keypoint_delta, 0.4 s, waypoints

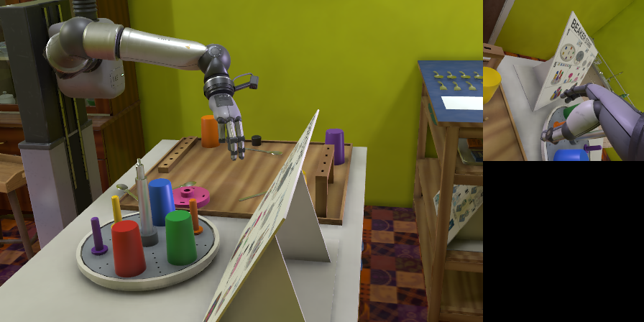R -32 376 1022, 2 99 -13, 19 -13 -97, 66, tips 12 0 105, 20 78 106, 5 79 105, -8 34 56. Base. Camera 1336, -2 37 93, 100 4 0

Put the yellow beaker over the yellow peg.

R615540542502503461548484492t500500500i500500500m500500500r500500499 B500500500
